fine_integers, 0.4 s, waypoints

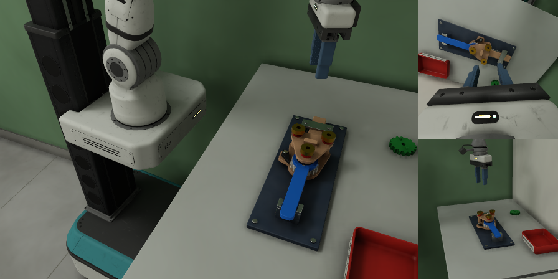R 514 -10 225, 0 -1 -100, -47 88 -1, 41. Base. Camera 629 -633 562, -37 66 -65, 88 48 -1
51410,-1040,22531,-7647,30470,-103,4143,0,0,0

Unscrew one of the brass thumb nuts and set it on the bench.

49874,-1617,18036,-7645,30455,-106,4143,-1,5,6
